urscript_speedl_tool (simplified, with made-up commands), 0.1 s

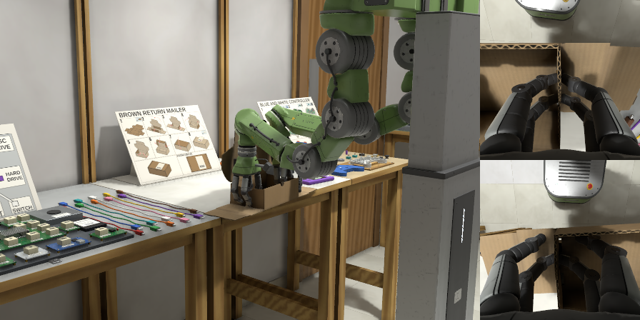R 173 477 2009, 16 98 -12, -61 0 -79, 45, tips 18 -29 147, 18 32 146, -18 2 141, -18 -11 145. L 23 479 1861, 0 100 1, -61 0 -79, 0, tips 18 7 146, 18 -8 146, -18 -7 144, -18 6 144. Base. Camera 500, 0 18 98, 100 0 0

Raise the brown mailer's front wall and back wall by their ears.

right: speedl(in_tool([0.000, 0.000, 0.000, 0.00, 0.00, 0.00]), a=5)
right: rq_move(165)
right: set_thumb([0.000, 0.000, 0.000])
right: set_index([0.000, 0.000, 0.000])
right: set_middle([0.000, 0.000, 0.000])
right: set_ring([0.000, 0.000, 0.000])
left: speedl(in_tool([0.000, 0.000, 0.000, 0.00, 0.00, 0.00]), a=5)
left: rq_move(255)
left: set_thumb([0.000, 0.000, 0.000])
left: set_index([0.000, -0.047, 0.016])
left: set_middle([0.000, -0.051, 0.040])
left: set_ring([0.000, 0.066, 0.035])
set_base([0.000, 0.000, 0.00])
